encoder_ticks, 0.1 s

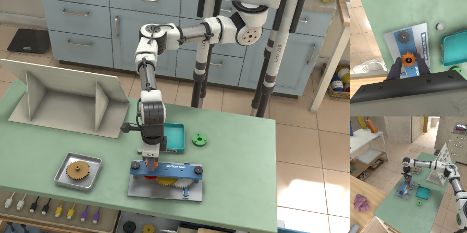R joints 63 92 -89 83 92 -91 -79, 784 -212 961, 0 0 -100, -99 -17 0, 38. Torso joints 682. Base. Camera 1568 -23 2008, -69 -11 -72, -22 97 6
2764,3096,1034,2998,3092,1009,1148,38,682,0,0,2048

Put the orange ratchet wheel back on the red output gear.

2765,3094,1033,2998,3090,1011,1148,0,682,0,0,2048
